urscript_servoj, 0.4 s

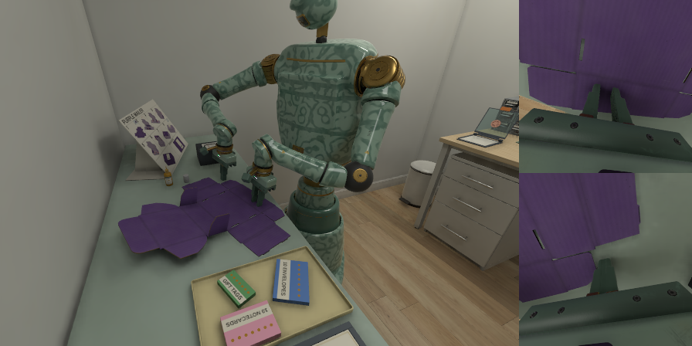R joints 70 45 -97 115 84 -95 105, 386 -203 816, 7 -9 -99, -1 -100 9, 0. L joints 37 15 -57 103 75 -121 103, 396 30 817, 8 -13 -99, 0 -99 13, 20. Torso joints 342. Base. Camera 865 596 1314, -58 -67 -46, -76 65 -1
servoj([1.2220, 0.7893, -1.6984, 2.0027, 1.4730, -1.6497, 1.8243]) # right
rq_move(255) # right
servoj([0.6427, 0.2592, -0.9878, 1.8056, 1.3122, -2.1104, 1.7996]) # left
rq_move(209) # left
set_torso([0.342])
set_base([0.000, 0.000, 0.0000])

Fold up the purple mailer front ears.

servoj([1.2156, 0.7579, -1.7008, 1.9854, 1.4676, -1.6533, 1.8409]) # right
servoj([0.6338, 0.2617, -0.9872, 1.7979, 1.2945, -2.0867, 1.7799]) # left
rq_move(208) # left
set_base([0.000, 0.000, 0.0001])
